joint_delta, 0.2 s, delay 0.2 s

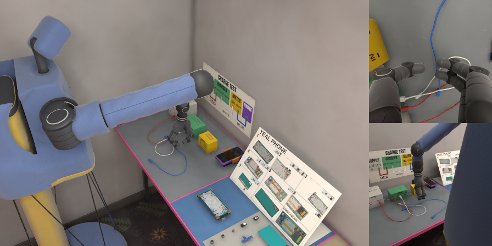R joints 102 8 -128 101 -52 8 1, 682 54 50, -5 0 -100, -100 1 5, 20, tips 0 -22 158, 15 20 160, -15 21 160. Torso joints 748. Camera 68 -1416 1447, 31 72 -62, 92 -40 0

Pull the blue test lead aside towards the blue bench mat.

R476517492511497469348501t500500500i500500500m500500500 T501
